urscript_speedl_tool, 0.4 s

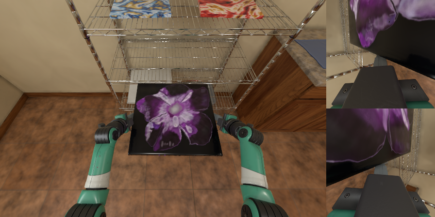R 265 621 354, -17 67 73, 19 -70 69, 0. L -156 618 354, 17 67 73, 18 70 -69, 0. Base. Head 0 57. Camera 1514, 0 84 54, 100 0 0

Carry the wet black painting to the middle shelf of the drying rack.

speedl(in_tool([-0.006, -0.010, 0.010, 0.00, 0.00, 0.00]), a=5) # right
rq_move(255) # right
speedl(in_tool([-0.005, 0.010, 0.012, 0.00, 0.00, 0.00]), a=5) # left
rq_move(255) # left
set_base([0.000, 0.000, 0.000])
set_head([0.00, 0.00])
